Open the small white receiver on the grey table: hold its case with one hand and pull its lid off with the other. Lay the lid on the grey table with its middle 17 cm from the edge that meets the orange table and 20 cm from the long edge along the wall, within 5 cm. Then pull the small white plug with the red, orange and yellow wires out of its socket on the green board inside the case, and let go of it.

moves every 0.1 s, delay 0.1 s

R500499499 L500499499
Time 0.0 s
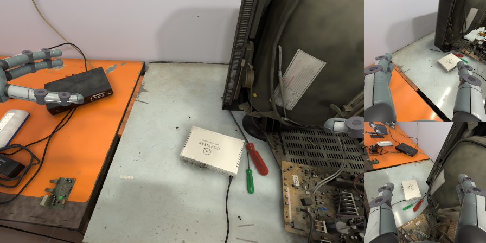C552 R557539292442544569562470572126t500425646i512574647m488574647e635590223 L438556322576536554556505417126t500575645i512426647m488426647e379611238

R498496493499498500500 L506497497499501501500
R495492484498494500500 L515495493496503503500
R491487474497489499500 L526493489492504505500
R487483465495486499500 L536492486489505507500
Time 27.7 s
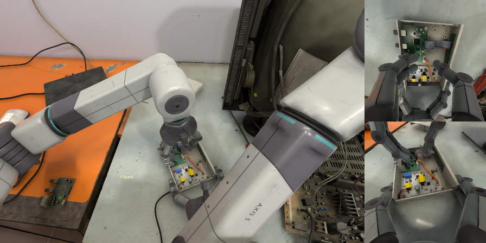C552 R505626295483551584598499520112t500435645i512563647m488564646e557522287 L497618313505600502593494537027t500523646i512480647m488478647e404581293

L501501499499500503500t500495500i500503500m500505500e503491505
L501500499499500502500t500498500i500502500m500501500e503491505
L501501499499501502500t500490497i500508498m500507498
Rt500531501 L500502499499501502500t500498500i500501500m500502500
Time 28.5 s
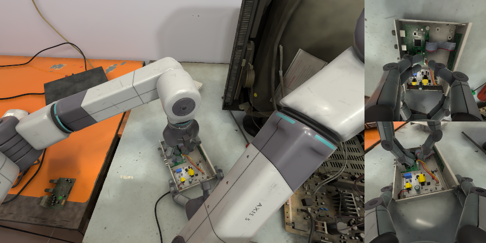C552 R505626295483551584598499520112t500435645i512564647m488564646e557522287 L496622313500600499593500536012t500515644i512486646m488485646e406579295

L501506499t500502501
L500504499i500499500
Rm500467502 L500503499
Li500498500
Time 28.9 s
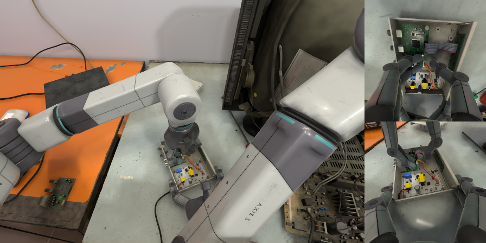C552 R505626295483551584598499520112t500435645i512563647m488564646e557522287 L497625314500600499593500536014t500517646i512486646m488486646e406580294

Rm500467503 Li500497500m500498501
Lm500497501
Ri500489502 Lt500497500i500498501m500501501
Lt500495500i500498501m500504500
Rm500466502 Lt500495500
Rt500532502 Lt500495500m500505500
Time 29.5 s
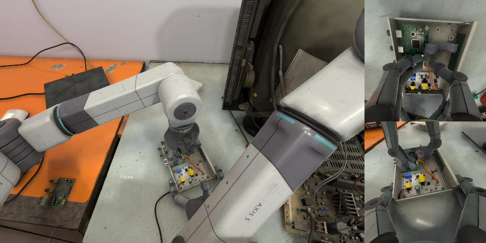C552 R505626296483551584598499520112t500435645i512564647m488564646e557522287 L497625314500600499593500536010t500514646i512486646m488487647e406580295

Lt500495500m500505500
Lt500495500m500505500
Lt500495500m500505500
Lt500499500i500499501m500501500
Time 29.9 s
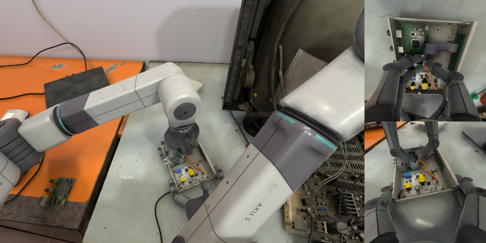C552 R505626296483551584598499520112t500435645i512563647m488564646e557522287 L497625314500600499593500536003t500509646i512486646m488492647e406580295

Rt500531502 Lt500491496i500506499m500506498
Rm500465502 Lt500483491i500512495m500512494
Lt500478487i500517493m500517492
Lt500479488
Li500514494
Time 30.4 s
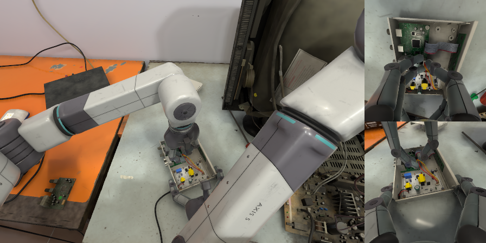C552 R505626296483551584598499520112t500435645i512563647m488564647e557522287 L497625314500600499593500536000t500507645i512490645m488495646e406580294

hold
Rt500531502m500465501
hold
Rt500530503 L499498499
L499496499
L500493499
L501491499
L501491499
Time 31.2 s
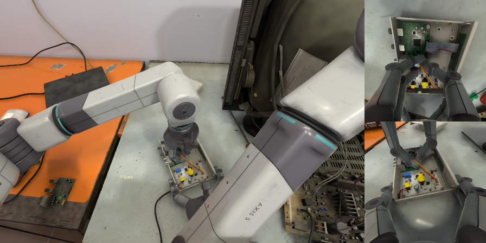C552 R505626295484551584598499520112t500434646i512563647m488563647e557522286 L496624313500600499593500536000t500502643i512491645m488498645e406580294

Rt500530502 L500492499
Ri500490502 L500494499
hold
hold
